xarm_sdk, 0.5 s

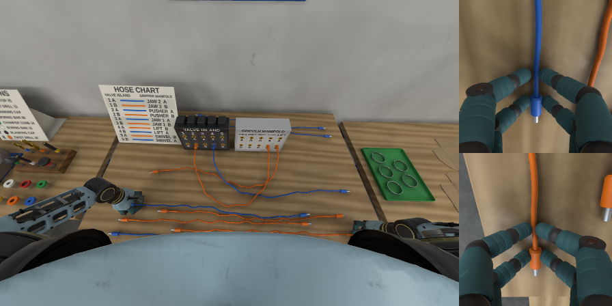R 148 -535 863, 0 0 -100, 100 -3 0, 2, tips 19 -11 128, 19 8 127, -19 12 129, -19 -12 129. L 267 420 865, 1 0 -100, -100 2 -1, 8, tips 19 11 131, 19 -13 131, -19 -13 131, -19 15 131. Base. Head 0 60. Camera 117 -1 1575, 51 0 -86, 0 -100 0
right.set_servo_cartesian([147.8, -535.3, 862.8, -179.9, 0.3, 88.1])
right.set_gripper_position(15)
right.move_thumb(18.9, -10.6, 127.6)
right.move_index(18.6, 7.6, 126.7)
right.move_middle(-18.6, 12.0, 128.7)
right.move_ring(-18.6, -12.1, 128.9)
left.set_servo_cartesian([267.4, 420.0, 865.1, -179.6, 0.1, -91.0])
left.set_gripper_position(60)
left.move_thumb(18.7, 11.4, 131.1)
left.move_index(18.6, -12.8, 131.3)
left.move_middle(-18.6, -13.4, 131.4)
left.move_ring(-18.6, 15.0, 131.1)
base.move(0.0, 0.0, 0.0)
head.move(0.1, 59.5)

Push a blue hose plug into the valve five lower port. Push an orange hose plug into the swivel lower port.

right.set_servo_cartesian([152.0, -532.2, 871.5, -179.8, 0.3, 88.9])
right.set_gripper_position(0)
right.move_thumb(18.9, 5.5, 119.4)
right.move_index(18.6, -16.4, 112.8)
right.move_middle(-18.6, -16.7, 111.1)
right.move_ring(-18.6, 17.1, 111.2)
left.set_servo_cartesian([267.8, 417.3, 871.0, -179.8, 0.0, -91.2])
left.set_gripper_position(0)
left.move_thumb(18.7, -10.4, 119.0)
left.move_index(18.6, 20.3, 111.0)
left.move_middle(-18.6, 20.9, 110.5)
left.move_ring(-18.6, -19.3, 111.2)
base.move(0.1, 0.0, 0.0)
